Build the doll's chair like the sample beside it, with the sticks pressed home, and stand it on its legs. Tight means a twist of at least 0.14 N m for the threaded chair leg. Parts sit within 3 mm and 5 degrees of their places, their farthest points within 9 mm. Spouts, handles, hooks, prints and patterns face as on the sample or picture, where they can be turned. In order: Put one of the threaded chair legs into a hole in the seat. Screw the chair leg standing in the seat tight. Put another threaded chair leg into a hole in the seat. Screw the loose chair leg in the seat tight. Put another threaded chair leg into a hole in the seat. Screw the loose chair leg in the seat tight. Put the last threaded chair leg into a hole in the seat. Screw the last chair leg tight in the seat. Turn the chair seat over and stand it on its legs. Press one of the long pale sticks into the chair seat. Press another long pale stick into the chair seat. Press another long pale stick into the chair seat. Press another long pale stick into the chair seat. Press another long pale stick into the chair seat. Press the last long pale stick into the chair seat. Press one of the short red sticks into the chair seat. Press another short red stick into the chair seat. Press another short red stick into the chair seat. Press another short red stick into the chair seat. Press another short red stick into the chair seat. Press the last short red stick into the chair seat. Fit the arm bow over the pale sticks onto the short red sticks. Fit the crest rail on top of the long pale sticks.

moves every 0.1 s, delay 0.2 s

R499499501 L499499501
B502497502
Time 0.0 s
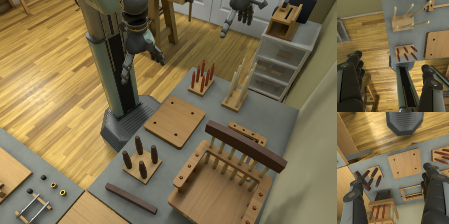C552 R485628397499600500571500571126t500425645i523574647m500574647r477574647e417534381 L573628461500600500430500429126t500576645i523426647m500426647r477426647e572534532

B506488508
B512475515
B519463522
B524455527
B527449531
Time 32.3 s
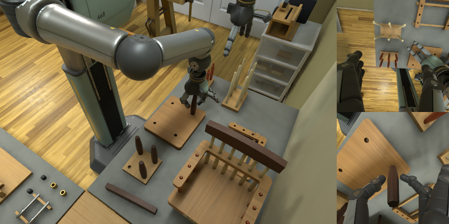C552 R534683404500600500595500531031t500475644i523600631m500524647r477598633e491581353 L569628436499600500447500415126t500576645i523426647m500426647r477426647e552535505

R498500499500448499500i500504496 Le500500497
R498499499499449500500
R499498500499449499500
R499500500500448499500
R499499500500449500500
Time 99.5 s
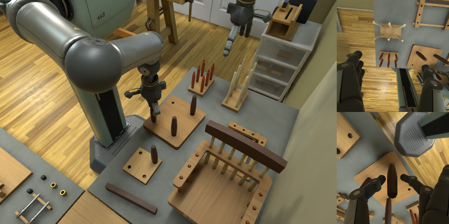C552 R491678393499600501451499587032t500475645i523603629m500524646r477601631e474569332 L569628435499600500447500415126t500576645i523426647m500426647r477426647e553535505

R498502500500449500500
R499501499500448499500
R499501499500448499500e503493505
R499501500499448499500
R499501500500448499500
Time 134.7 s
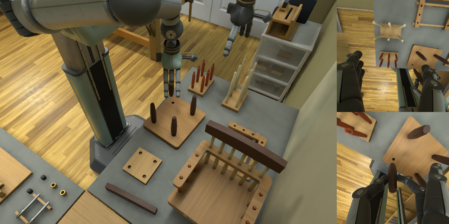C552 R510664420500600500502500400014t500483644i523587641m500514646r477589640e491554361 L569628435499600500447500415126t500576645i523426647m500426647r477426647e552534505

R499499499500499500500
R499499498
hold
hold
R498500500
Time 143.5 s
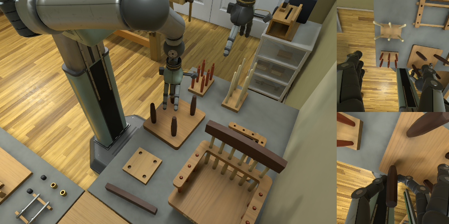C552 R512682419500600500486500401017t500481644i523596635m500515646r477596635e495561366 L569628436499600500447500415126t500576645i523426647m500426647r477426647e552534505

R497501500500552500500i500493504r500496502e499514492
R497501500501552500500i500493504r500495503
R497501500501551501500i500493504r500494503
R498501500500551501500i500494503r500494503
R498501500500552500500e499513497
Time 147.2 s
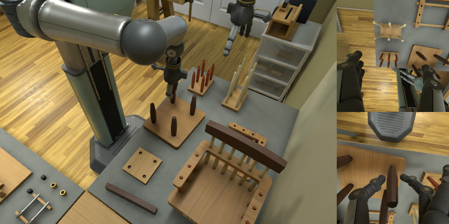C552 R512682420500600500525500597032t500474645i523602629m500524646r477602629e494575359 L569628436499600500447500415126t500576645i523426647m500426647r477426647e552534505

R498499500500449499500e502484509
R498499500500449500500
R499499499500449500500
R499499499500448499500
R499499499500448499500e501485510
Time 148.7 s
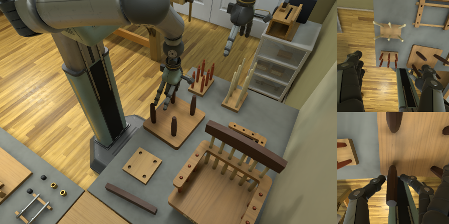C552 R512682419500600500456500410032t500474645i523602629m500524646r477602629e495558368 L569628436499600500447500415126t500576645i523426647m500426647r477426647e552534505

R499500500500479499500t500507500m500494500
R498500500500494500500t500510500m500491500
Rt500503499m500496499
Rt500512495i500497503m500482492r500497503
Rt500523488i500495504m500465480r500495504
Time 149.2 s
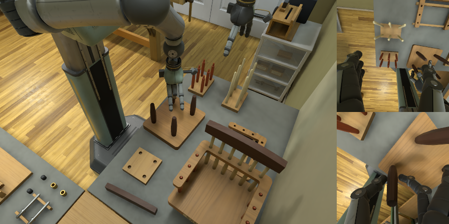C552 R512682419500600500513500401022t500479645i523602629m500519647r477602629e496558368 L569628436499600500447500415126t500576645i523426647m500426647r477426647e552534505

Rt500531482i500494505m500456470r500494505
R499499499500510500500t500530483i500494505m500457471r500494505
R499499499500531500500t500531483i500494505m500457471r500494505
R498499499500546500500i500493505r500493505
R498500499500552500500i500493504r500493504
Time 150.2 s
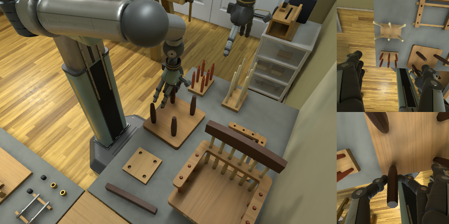C552 R512683419500600500424500434017t500482644i523586641m500516645r477586641e495568362 L569628436499600500447500415126t500576645i523426647m500426647r477426647e552534505

R498501500500551500500
R498501500500552500500e499514496 Le502501498
R498501500500552501500
R498501500500552501500
R498501500500551500500
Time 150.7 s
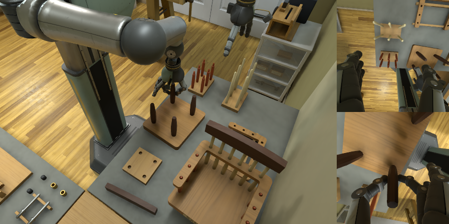C552 R512683419500600500404501526017t500482644i523579645m500517645r477579645e494576359 L569628435499600500447500415126t500576645i523426647m500426647r477426647e552535505

R498501500500552500500e498514497
R499501501501552500500e500501500
R499501501500552500500e500500500
R499501501500551500500e500501500
R499501500500551500500e500499500
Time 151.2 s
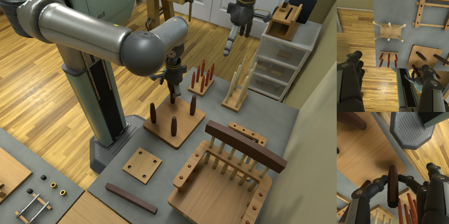C552 R512683419500600500469500595017t500482644i523579645m500517645r477578645e493581357 L569628435499600500447500415126t500576645i523426647m500426647r477426647e552534505

R499501500500551500500e500501500
R500501500500552500500e500501500
R500501500501552500500e500501500
R500501500501552500500
R500501500500552500500e498510497
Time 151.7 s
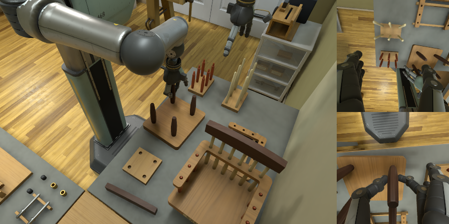C552 R512683419500600499554501584017t500482644i523579645m500517645r477578645e493581357 L569628436499600500447500415126t500576645i523426647m500426647r477426647e552535505

R500501500500541500500t500518492m500473487
R500500500500521500500t500502499m500497499
R500500500500506500500t500499500m500500501
R499500500m500501500
Rt500500499
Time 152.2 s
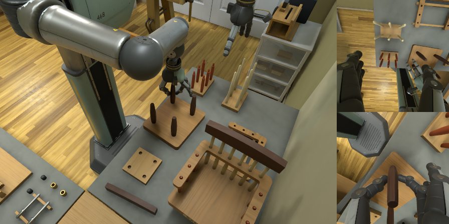C552 R512683419499600500599501513019t500481644i523579645m500517645r477578645e492585356 L569628436499600500447500415126t500576645i523426647m500426647r477426647e552535505

Rt500500499
Rt500498500m500502500
R499499500500490499500t500498500m500503500
R499499500500470499500
R499499500500454500500m500501500
R498499500500449500500e504485505
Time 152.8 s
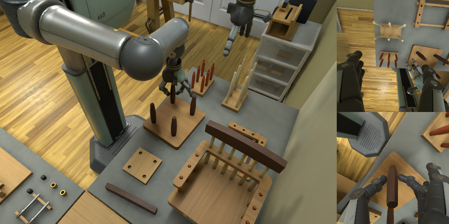C552 R512683419499600500599501514024t500478644i523579645m500520646r477578645e492584356 L569628436499600500447500415126t500576645i523426647m500426647r477426647e552535505

R498499501500448500500i500506497r500506497
R498499500500448499500t500499501i500513492m500501500r500514492
R498499500500448499500t500498501i500514492m500502501r500516490
R498499500500449500500i500513491r500514491e503485508
R498499500500448500500i500510492r500510493
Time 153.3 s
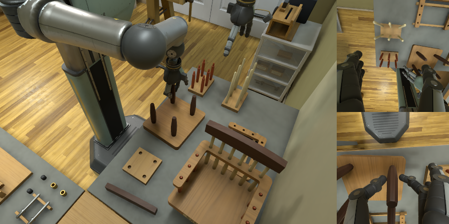C552 R512683420500600500543500590027t500477644i523585642m500521646r477584642e494578358 L569628436499600500447500415126t500576645i523426647m500426647r477426647e552535505

R499499500500449499500i500504496m500501500r500507494
R498500500500449499500i500504497r500505496
R499499499500449499500e501484507
R498499499500448500500i500504496
R498499499499448500500i500504496
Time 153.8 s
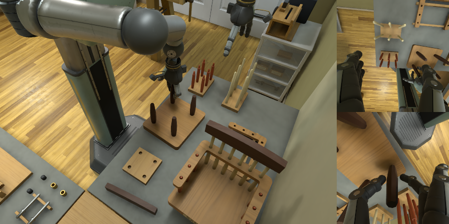C552 R512683420500600500450500586030t500475644i523595635m500523647r477601631e495570362 L569628436499600500447500415126t500576645i523426647m500426647r477426647e552535505

R499499500500449499500i500504496e502486511
R499499499500449499500i500502498
R499499499500448500500i500503498
R499499499500449500500e500497503
R499499499500449499500
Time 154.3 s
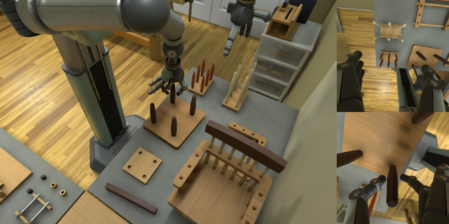C552 R512683419500600500400500506031t500475644i523596634m500524647r477602629e496561367 L569628436499600500447500415126t500576645i523426647m500426647r477426647e552534505

R498499499500448499500i500504497e499499498
R499499500500449499500i500504496e500501500
R499499500500449500500i500504496e500502498
R499499500500448500500e500500500
R499499500500448499500e500503499
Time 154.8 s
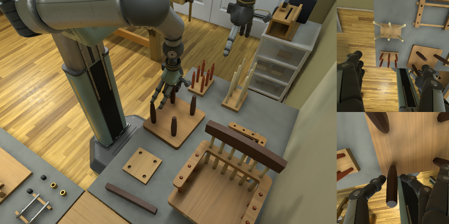C552 R512683419500600500439500421031t500475644i523599632m500524647r477602629e496559368 L569628436499600500447500415126t500576645i523426647m500426647r477426647e552535505

R499499499500459499500t500502500i500501499m500497500e500505498
R498500499500479500500t500506500m500493500
R499500500500494500500t500509500m500490500
Rt500502500m500496499
Rt500511496i500497503m500482492r500498502
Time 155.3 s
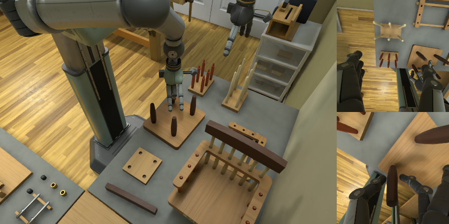C552 R512683419500600500512500401026t500477644i523602629m500521647r477602629e496560368 L569628436499600500447500415126t500576645i523426647m500426647r477426647e552535505

Rt500523489i500495504m500465480r500495504
Rt500531483i500494505m500456470r500493506
R499499500500510500500i500494505r500494505
R498499500500531500500t500531483i500494505m500456470r500494505
R498500499500546500500i500493505r500493505
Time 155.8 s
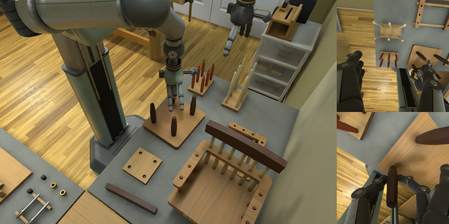C552 R512683419500600500513500401018t500481644i523599632m500516646r477599632e496560368 L569628436499600500447500415126t500576645i523426647m500426647r477426647e552535505

R498500499500551500500i500493504
R498500499500551500500i500493504
R498500500500552500500i500493504r500497502e498515490
R498501500500552500500i500493504r500496502
R498501500501551500500i500493504
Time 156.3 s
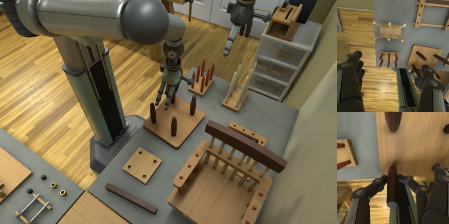C552 R512683419500600500439500421017t500481644i523588640m500516645r477590639e495567363 L569628436499600500447500415126t500576645i523426647m500426647r477426647e552535505

R498501500501552500500i500494503r500497502e498514494
R498502500500552500500r500496502
R498502500500552501500
R498502500500551500500r500498501
R498502500500552500500r500498501
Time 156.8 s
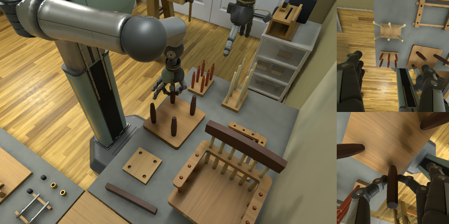C552 R512683419500600500400500508017t500482644i523579645m500516645r477585642e494575359 L569628436499600500447500415126t500576645i523426647m500426647r477426647e552535505

R498502500501552500500
R498502500501551500500e499509499
R499502500500552501500e501499502
R499502501500552501500
R499502501500551500500e501501502
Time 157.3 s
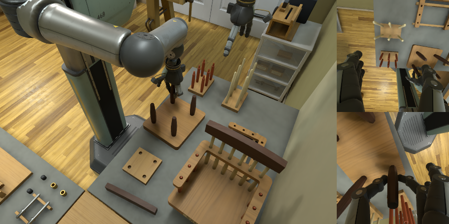C552 R512683419500600500450500587017t500482643i523578645m500516645r477581644e493582356 L569628436499600500447500415126t500576645i523426647m500426647r477426647e552535505

R499502500500552500500e501499502
R499502500500552500500e500503500
R499502500500553500500e500500500
R499502500501551500500e500501500
R499502500501551500500
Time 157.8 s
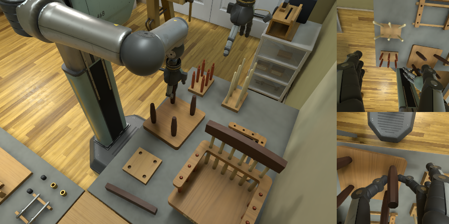C552 R512684420500600499546501589017t500482643i523578645m500516645r477581644e493582357 L569628436499600500447500415126t500576645i523426647m500426647r477426647e552534505

R499502499500552500500e498509497
R500502499500542501500t500518493m500473487e501498502
R500501500500521500500t500502499m500497499
Rt500499500m500500501
R499501499m500501500
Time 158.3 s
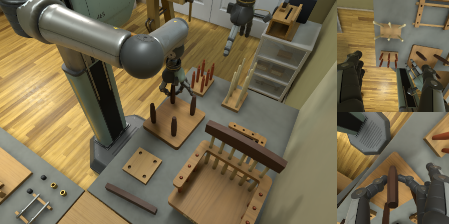C552 R512684419499600500598501518017t500481644i523578645m500516646r477581644e493583357 L569628436499600500447500415126t500576645i523426647m500426647r477426647e552534505

Rt500500499
Rm500500499
Rt500498500m500503500
Rt500498500m500503500
R498499500500490500500t500498500
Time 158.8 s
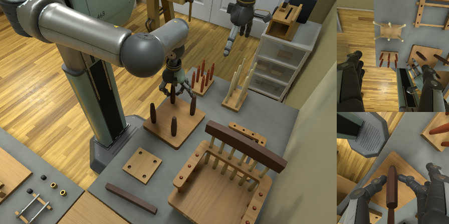C552 R512684419500600500599500513022t500478644i523578645m500518646r477581644e493583357 L569628436499600500447500415126t500576645i523426647m500426647r477426647e553534505

R498499501500470500500t500499500e502491503
R498499501500454500500i500510495m500502500r500509495
R499498500500448499500t500499501i500514492r500513492e503484506 Le501502498
R499498500500449499500i500516490m500502500r500513492
R498499500500449500500t500499501i500513491r500511492
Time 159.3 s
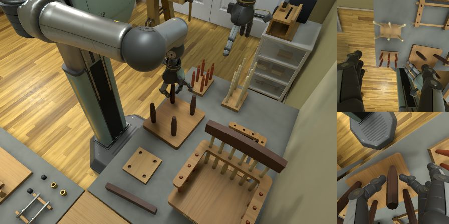C552 R512684420500600500581501559028t500476644i523584643m500522646r477585642e494580358 L569628436499600500447500415126t500576645i523426647m500426647r477426647e552535505

R498499500500448500500t500499501i500511492r500509493e502485506
R498499500500448499500r500504496
R498499500500448499500i500504497r500504496
R498499500500449500500m500501501r500503497e502485508
R499499500500448500500
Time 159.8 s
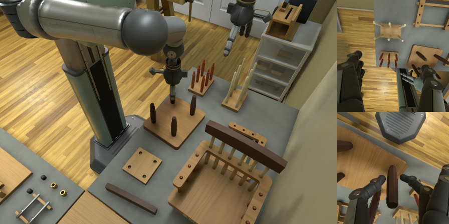C552 R512684420500600500496500600031t500475645i523602630m500523646r477599632e495571361 L569628436499600500447500415126t500576645i523426647m500426647r477426647e552535505

R499499500500448499500i500501499
R498499499500448499500r500501499e501485510
R498499499500449499500i500502498
R499499499500449499500e500493504
R499499499499449500500e500497501
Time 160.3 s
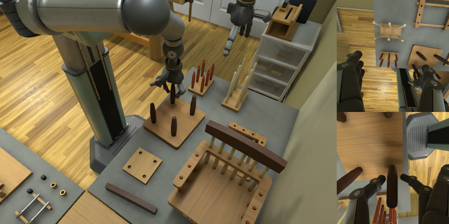C552 R512683419500600500414500552032t500475645i523601631m500524647r477602629e496563366 L569628436499600500447500415126t500576645i523426647m500426647r477426647e552535505

R499499499499448500500e500496501
R499499500500449499500e500499500
R499499500500448499500e500500499
R498499499500449500500e500503499
R499499499500448500500
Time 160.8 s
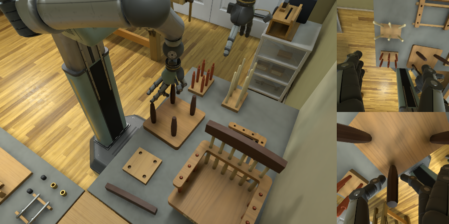C552 R512683419500600500409500459032t500475645i523601631m500524647r477602629e496560368 L569628436499600500447500415126t500576645i523426647m500426647r477426647e552535505

R499499500500448499500e500501500
R499499500500447499500
R499499500500449500500e500503499
R499499499500458499500t500504500i500502498m500496500
R498500499500479499500t500507500m500492500
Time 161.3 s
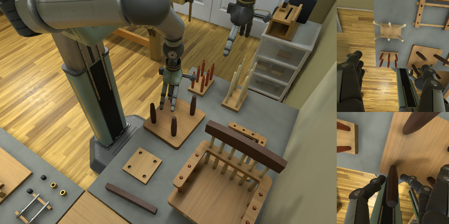C552 R512683419500600500485500401032t500475645i523601631m500524647r477602629e496559369 L569628436499600500447500415126t500576645i523426647m500426647r477426647e553535505

R499500500t500510500m500490500
Rt500506500i500502498m500494500
Rt500505498m500493497
Rt500516493i500499500m500473487r500497503
Rt500527486i500497503m500459475r500495505
Rt500532482i500495504m500455469r500494505
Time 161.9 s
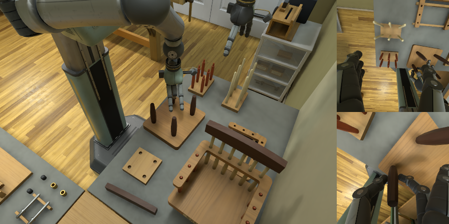C552 R512683419500600500513500401020t500480646i523600631m500518648r477602629e496559369 L569628436499600500447500415126t500576645i523426647m500426647r477426647e552535505

R498499499500503500500t500533482i500495504m500454468r500494505
R498499499500520500500t500532482i500494504r500494505
R498499499500540501500i500495504r500493505
R498500499501550501500i500496503r500493505
R498500499501551500500i500496503
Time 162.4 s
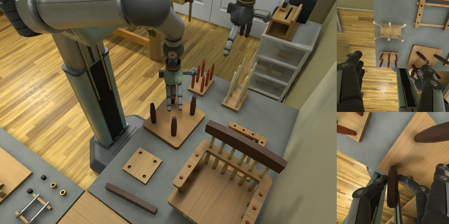C552 R512683419500600500501500400017t500482645i523593637m500516646r477595635e496560368 L569628436499600500447500415126t500576645i523426647m500426647r477426647e552535505

R498500499500552500500i500498501r500496503
R498501499500552500500
R498501500500552500500i500501499r500499500
R498501500500552500500e499515495
R498502500500551500500
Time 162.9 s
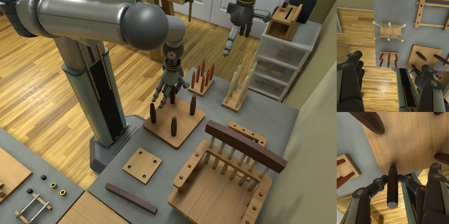C552 R512684419500600500418500442017t500482644i523586642m500517646r477588641e495569362 L569628436499600500447500415126t500576645i523426647m500426647r477426647e552535505

R498502500501551500500
R498502500501552500500
R498502500500553501500e498515496
R498502500500552501500
R498502501500551500500
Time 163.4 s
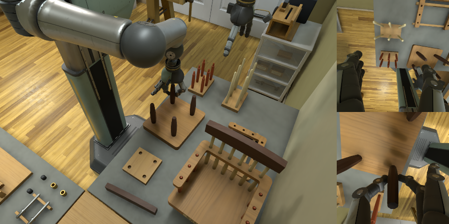C552 R512684419501600500404501527017t500482644i523584643m500517646r477583644e494578358 L569628436499600500447500415126t500576645i523426647m500426647r477426647e553534505

R498502501500551500500e499506498
R499502501501551500500e501499501 Le499499497
R499502501500552500500
R499502501500552500500e500500500
R499502501500551500500e501499502
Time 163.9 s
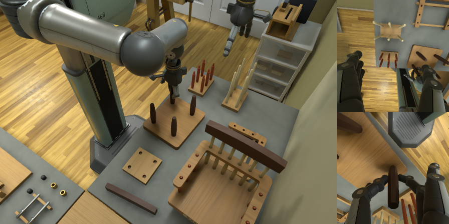C552 R512684419500600500468500595017t500482644i523584643m500517646r477583644e493582357 L569628435499600500447500415126t500576645i523426647m500426647r477426647e552535505

R500502501500551500500e499504498
R500502500501552500500e500501500
R500502500501552500500
R500502500500552500500e498508497
R500502500500550500500t500526487m500461476r500505497
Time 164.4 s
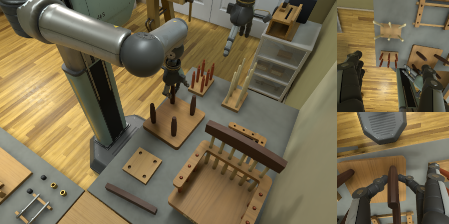C552 R512684419500600500569500572017t500482644i523584643m500517646r477583644e493582357 L569628436499600500447500415126t500576645i523426647m500426647r477426647e552535505

R500502500500533500500t500510496i500501499m500483494r500502499
R500501500t500499500i500501500m500500501r500499500
Rr500499500
Ri500502499m500501500
R499500500t500500499r500501500
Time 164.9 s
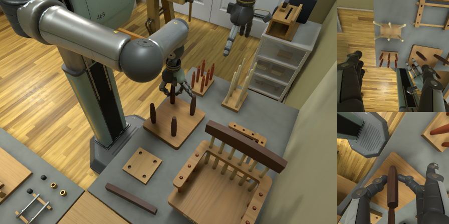C552 R512684419500600500599500513019t500480644i523583644m500517647r477583644e492586356 L569628436499600500447500415126t500576645i523426647m500426647r477426647e552534505

Rt500498500i500504497m500503499r500505497
R499499500500500500500t500495500i500508495m500506499r500509495
Rt500494500i500506496r500511493
R499499500500494500500t500496500i500512492m500503500r500511492
R499499500500474500500t500499500i500508494r500510492
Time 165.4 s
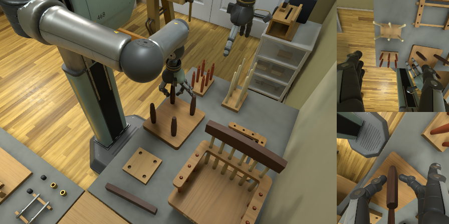C552 R512684419499600500599501513028t500476645i523587641m500522646r477589640e492586356 L569628436499600500447500415126t500576645i523426647m500426647r477426647e552534505

R498499500500456499500i500512490r500507494e502488502
R498499500500449499500r500507494
R498499500500448500500r500504497
R498499500500449500500r500504496e503485505
R499499500500448499500i500503498r500503497
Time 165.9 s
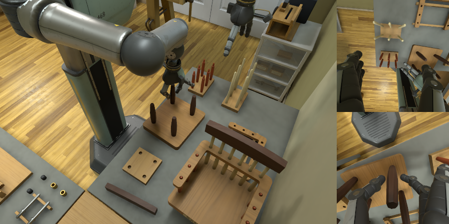C552 R512684419500600500571500570032t500474645i523598634m500524646r477599633e493582357 L569628436499600500447500415126t500576645i523426647m500426647r477426647e552534505

R498499500500448499500
R498499500500449500500i500504496
R499499500500448500500i500503497e503484508
R499499499500448499500
R498499499500449499500
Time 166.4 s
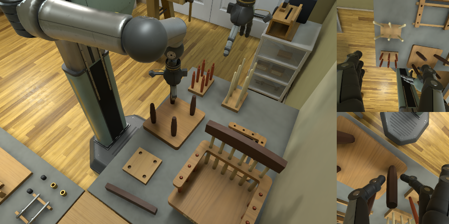C552 R512684420500600500491500600032t500474645i523601631m500524646r477602629e494575360 L569628436499600500447500415126t500576645i523426647m500426647r477426647e552534505

R498499499500449500500
R499498499500449500500e501483509
R499498500500448499500
R498499500500448499500
R498499499500449499500
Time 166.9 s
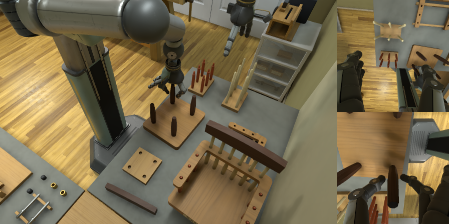C552 R512684419500600500412500547032t500474645i523603629m500524646r477602629e496566364 L569628436499600500447500415126t500576645i523426647m500426647r477426647e552534505

R499499499500448499500e500494504
R499499499499449499500
R499499499500449500500e500501499
R499499500500455500500t500502500m500498500e500504496
R499500500500474499500t500505500m500495500
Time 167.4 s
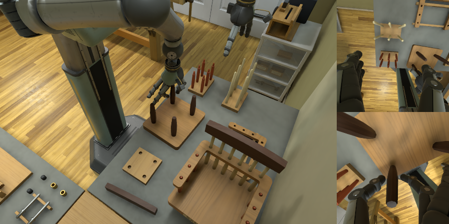C552 R512684419500600500416500445032t500474645i523603629m500524646r477602629e496560369 L569628436499600500447500415126t500576645i523426647m500426647r477426647e552534505

R499500500500491499500t500508500m500492500
R498500500500499500500t500510500m500490500
Rt500505498i500499501m500491497r500499501
Rt500517493i500495504m500474487r500495504
Rt500528485i500494505m500459473r500494505
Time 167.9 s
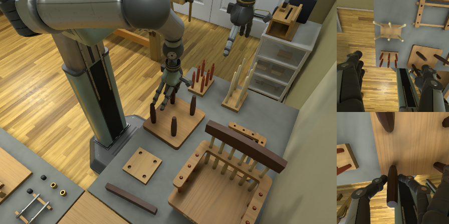C552 R512684419500600500439500421021t500480645i523603629m500518647r477602629e496560368 L569628436499600500447500415126t500576645i523426647m500426647r477426647e552534505

R499499500t500531483i500494505m500457470r500494505
Rt500532482i500494505m500456470r500494505
R499499500500513500500t500531483i500494505r500493505
R498499500500531500500i500493505r500493505
R498500500500541500500i500493504r500493504
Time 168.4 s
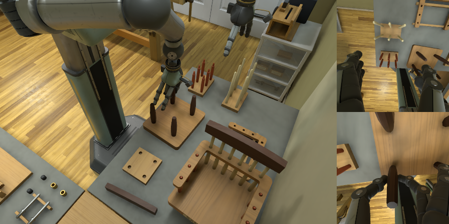C552 R512684419500600500437500422017t500481644i523595636m500517645r477594636e496561368 L569628436499600500447500415126t500576645i523426647m500426647r477426647e552534505

R498501500500543500500i500494504r500493504
R498501500500544500500i500493504r500493504e499513493
R498502500501543500500i500494503r500493504
R498503500501543500500
R498503500500543500500i500497502
